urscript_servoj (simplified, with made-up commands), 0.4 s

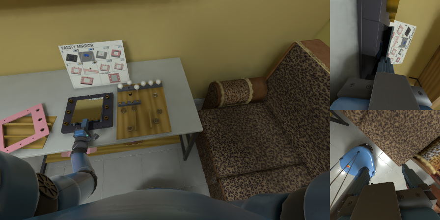R joints 99 -8 117 0 -109 -76, 31 -511 117, 0 0 -100, -40 -92 0, 94. L joints 48 12 42 -57 44 133, 532 519 49, 97 20 -11, 11 2 99, 4. Torso joints 772. Base. Camera 100 3 884, 54 3 -84, 5 -100 0
right: servoj([1.7317, -0.1363, 2.0402, -0.0028, -1.9051, -1.3215])
right: rq_move(0)
left: servoj([0.8323, 0.2132, 0.7342, -0.9923, 0.7731, 2.3243])
left: rq_move(245)
set_torso([0.772])
set_base([0.000, 0.000, 0.0000])

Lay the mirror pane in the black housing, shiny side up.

right: servoj([1.7313, -0.1359, 2.0394, -0.0029, -1.9049, -1.3212])
left: servoj([0.8249, 0.2115, 0.7544, -1.0057, 0.7550, 2.3453])
left: rq_move(144)
set_base([0.000, 0.000, 0.0004])
